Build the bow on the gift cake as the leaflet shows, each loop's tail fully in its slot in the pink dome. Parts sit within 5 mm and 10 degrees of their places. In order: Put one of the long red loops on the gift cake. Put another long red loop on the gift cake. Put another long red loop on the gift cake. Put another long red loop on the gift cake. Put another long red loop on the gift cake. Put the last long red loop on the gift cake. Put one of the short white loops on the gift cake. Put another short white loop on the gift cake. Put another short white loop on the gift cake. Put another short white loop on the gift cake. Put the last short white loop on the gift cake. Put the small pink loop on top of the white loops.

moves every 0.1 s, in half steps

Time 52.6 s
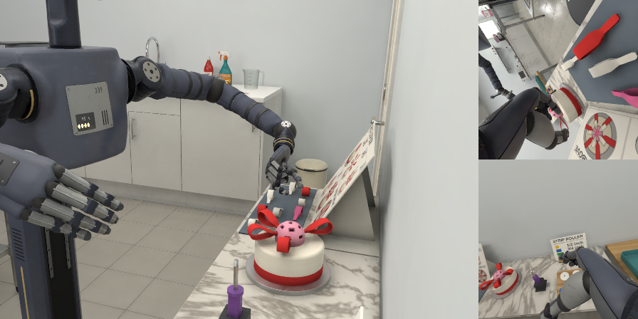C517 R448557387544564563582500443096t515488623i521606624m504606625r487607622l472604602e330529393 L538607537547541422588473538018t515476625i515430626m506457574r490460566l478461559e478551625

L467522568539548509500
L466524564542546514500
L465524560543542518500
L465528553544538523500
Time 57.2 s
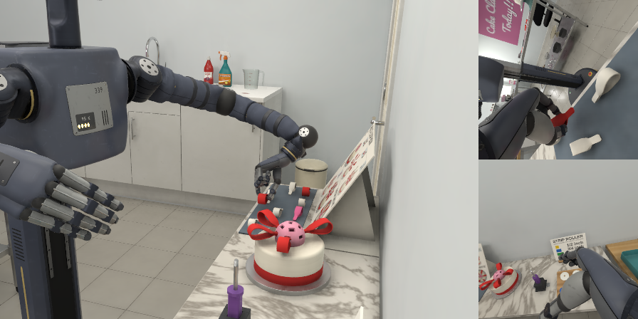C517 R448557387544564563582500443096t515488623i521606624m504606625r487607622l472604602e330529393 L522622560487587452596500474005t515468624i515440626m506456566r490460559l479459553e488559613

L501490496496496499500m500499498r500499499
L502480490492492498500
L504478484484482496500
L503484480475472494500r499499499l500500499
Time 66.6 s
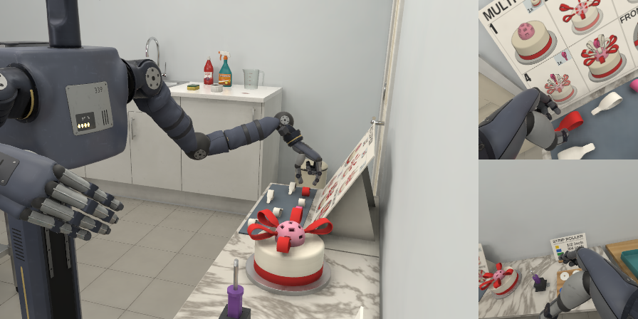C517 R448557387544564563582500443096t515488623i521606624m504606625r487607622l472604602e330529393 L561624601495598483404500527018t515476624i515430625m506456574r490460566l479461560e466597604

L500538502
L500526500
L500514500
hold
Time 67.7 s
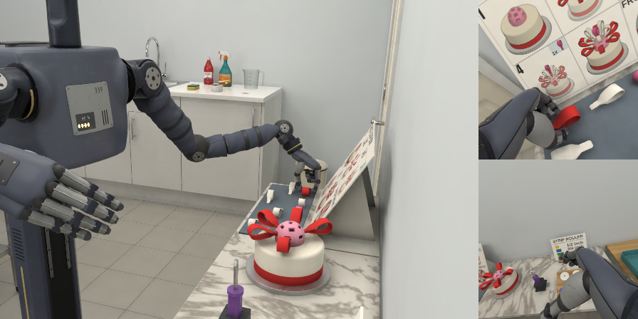C517 R448557387544564563582500443096t515488623i521606624m504606625r487607622l472604602e330529393 L561631601495598483404500527014t515474624i515433625m506456574r490460566l479461560e465598603

Lt500497500i500504500
Li500504500
Lt500497500i500504500
Lt500497500i500504500
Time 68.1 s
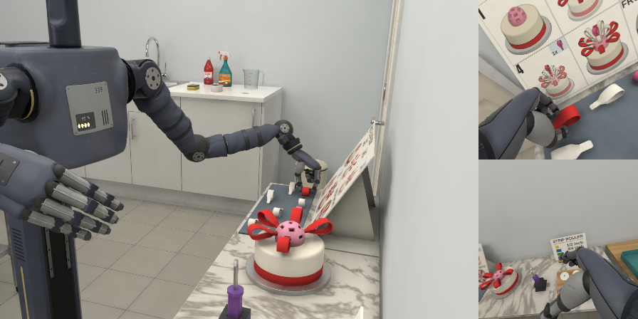C517 R448557387544564563582500443096t515488623i521606624m504606625r487607622l472604602e330529393 L561631601495598483404500527009t515471624i515437625m506456574r490460566l479461560e465598603

Lt500497500i500504500
Lt500501500i500501500
Lt500497499i501504499m500500499r500500499l500500499
Lt500496499m500500497r500500497l501500497
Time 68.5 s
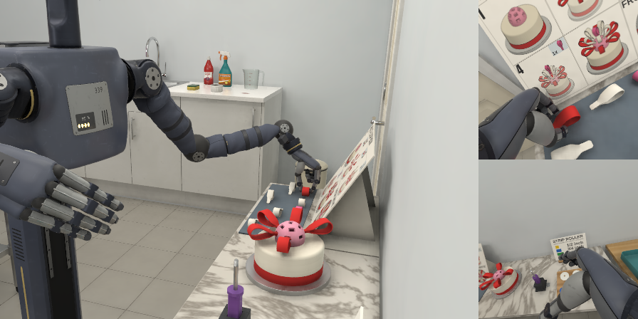C517 R448557387544564563582500443096t515488623i521606624m504606625r487607622l472604602e330529393 L561631601495598483404500527008t515471624i515439626m506456574r490460566l479461560e465598603

L500498500t500494499i500505499
L500492500i500504499m500500497r500500497
L500482500i500505499m500500497r500500497l500499498
L500470500t501495499m500500497
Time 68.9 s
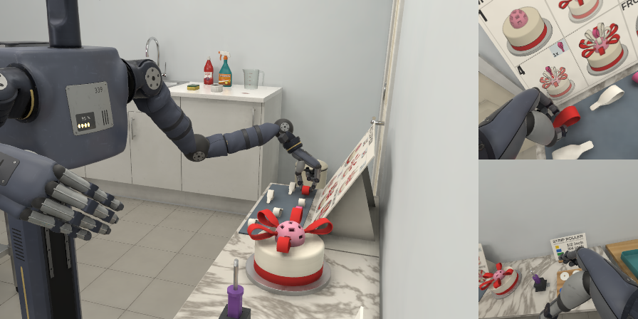C517 R448557387544564563582500443096t515488623i521606624m504606625r487607622l472604602e330529393 L561630601495598483404500527006t515469624i516440625m506456571r490460562l479461556e465598603

L500462500t501494499i501506498m500500497r500499498l500499498
L500466500m500500497r500499498l500499498
L500476498m500500497
L500486500r500499498
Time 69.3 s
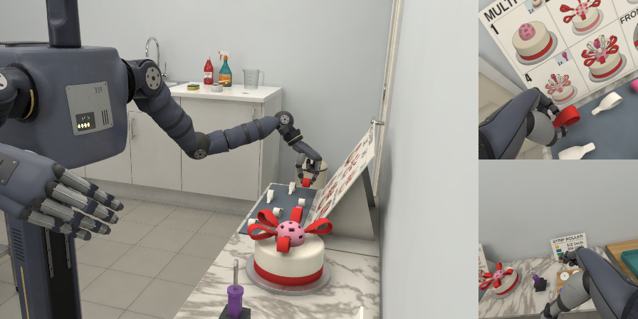C517 R448557387544564563582500443096t515488623i521606624m504606625r487607622l472604602e330529393 L561623601495598483404500527006t515469624i516441625m507456567r490459560l478459554e466596604

hold
L500500500r500499499l500500499
hold
L500498498t501493498m500500499
L499482494r500499499
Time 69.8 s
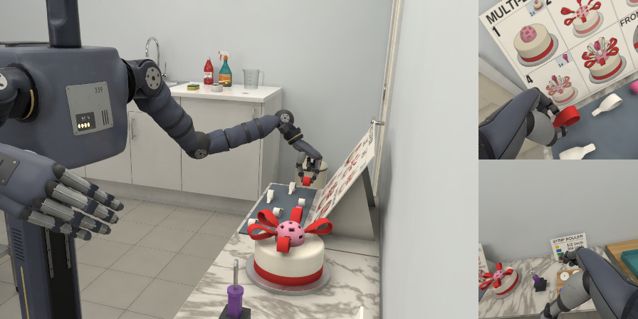C517 R448557387544564563582500443096t515488623i521606624m504606625r487607622l472604602e330529393 L561622601495598483404500527005t515469624i516441625m507456566r490458558l478459553e466596604

L499464485i501506498
L499448463m500500499
L498442440
L498444419500496500500
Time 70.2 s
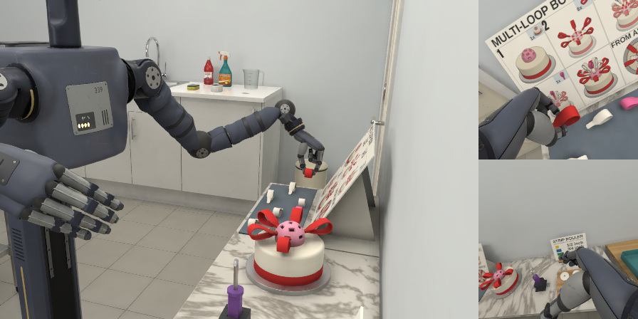C517 R448557387544564563582500443096t515488623i521606624m504606625r487607622l472604602e330529393 L561611591496598483404500527005t516468624i516441625m507456565r490457558l478459553e468595604

L497448409500492500500
L497456401498486501500e519514461
L497460399498478501500
L496466396498476500500
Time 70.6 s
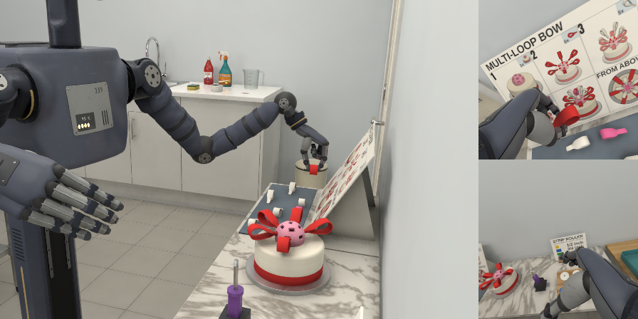C517 R448557387544564563582500443096t515488623i521606624m504606625r487607622l472604602e330529393 L560602570498598482401500514005t516468624i516441625m507456565r490457558l478459553e472597597

L496470396498476500500
L496476394496476499500
L496480394496476499500
L495482392498476500500
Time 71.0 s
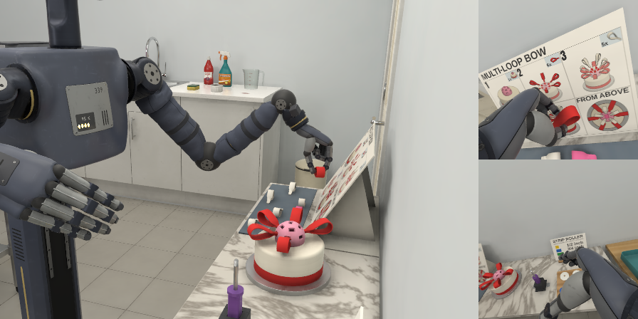C517 R448557387544564563582500443096t515488623i521606624m504606625r487607622l472604602e330529393 L559597547502598480400501496005t516468624i516441625m507456565r490457558l478459553e477600585

L495484392498476500500
L495488392498476500500
L493490391498476500500
L493494391498476500500
